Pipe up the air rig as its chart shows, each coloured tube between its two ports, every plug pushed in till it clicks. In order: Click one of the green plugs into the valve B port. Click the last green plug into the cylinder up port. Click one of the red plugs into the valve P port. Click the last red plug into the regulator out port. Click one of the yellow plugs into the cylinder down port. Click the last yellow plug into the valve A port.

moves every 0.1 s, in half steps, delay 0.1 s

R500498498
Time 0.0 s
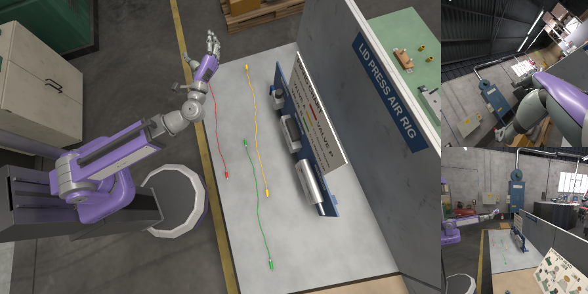C570 R460634389465498594587463532093t515490622i521603619m504605623r487605619l472601598e432652324

Rm500499500
R498498498i498500500m500485501r500493502l500498501
Ri496500500m500461494r500464501l501481507
Ri495500500m501443477r501442485l504457503
Rm502450466r503440464l509440482
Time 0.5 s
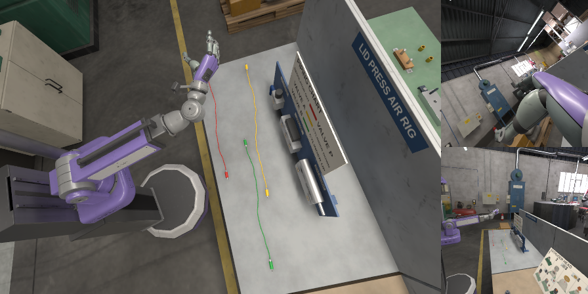C570 R460634389465498594587463532085t515490622i518603619m504576621r487581623l472589604e432652324

Rm502472471r504464462l509453467
Rm501490485r503485473
Rm501497494r501497492l502495488
Rr500499494l502499494
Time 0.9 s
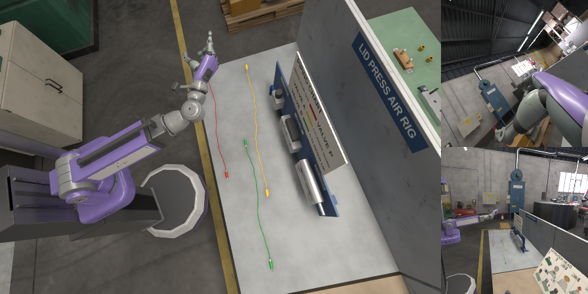C570 R460634389465498594587463532065t515490622i516603619m506537589r491532582l481533575e432652324

R505512488496502500500t500504500i500497501l501499497
R512534473488504501500t500508500i499494502
R521560455480506501500t500510500i499491502
R528578444472508502500t500510499i499490502
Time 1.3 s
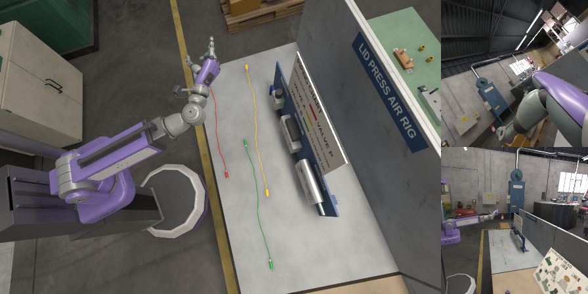C570 R462638386467503594588465532057t515496622i515599620m507536587r491532578l481532571e432653321

R533586438470510502500t500509496i500491498
R533588436468510502500t500511489i500491493
R535588438468510500500t500510487i500491487
R533586438468510502500t501510489i501491486
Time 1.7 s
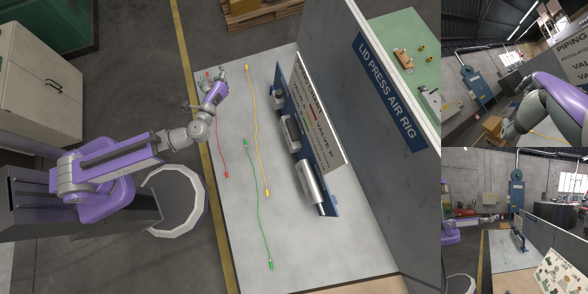C570 R468657374473522594591473533036t515510615i515586617m507536587r491532578l481532571e434658311

R533588438466510502500t501509493i502490491
R532586440466510502500t501509495i502490496
R532588440468510502500t501510497i501490499
R532590440468510502500t500505499i500497499m500500499l501500499
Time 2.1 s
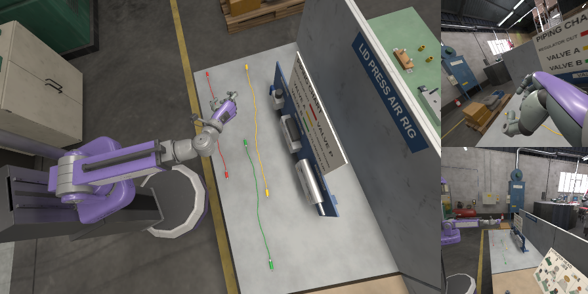C570 R476676361479542588593481531018t517522605i517573605m507536587r491532578l481532571e436663303

R532588440468510500500t501513496i502489495m500499497r500499496l502500497
R532588440466510500500t501500500i500498500m499500500r500499500l501500500
R532588442466510502500t500500499i500497500r500499500
R532590440466510502500t501507498i502491497m500499498r500499497l501500499
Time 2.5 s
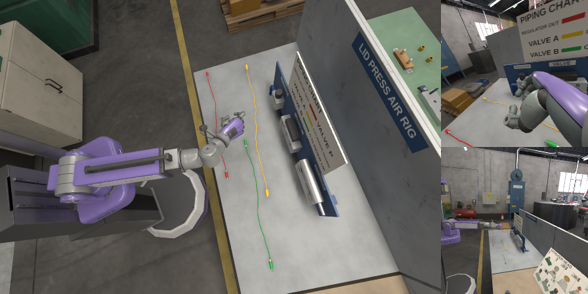C570 R483695349484560578595488528006t518529603i518566604m506536586r491531577l482532569e440669297

R532588442468510502500t500499501i500502501m500501501r500501500l500501501
R532588442468510502500i499505502r500501501
R532588446468510502500m500501502
R530592450468510502500l501500501
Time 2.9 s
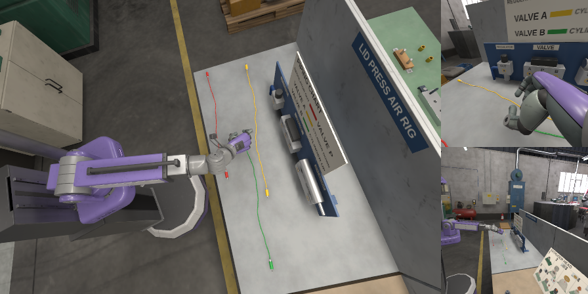C570 R490714336488576564597496523008t518529604i518567605m506536587r491532578l481532570e444676293

R523584464472508500500
R516570477478506500500
R507544490486504499500
R502518496
